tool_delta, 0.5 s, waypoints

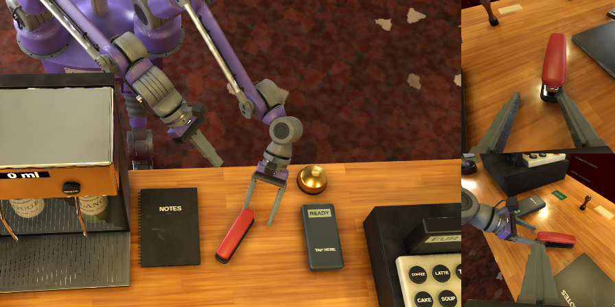R 76 1277 666, 64 64 -43, -56 0 -83, 0. L 193 1444 598, -24 67 -71, -95 -2 31, 60. Camera 1465, 8 88 47, 100 -9 0

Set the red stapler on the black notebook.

R501501501500500500501 L511521499486499515501
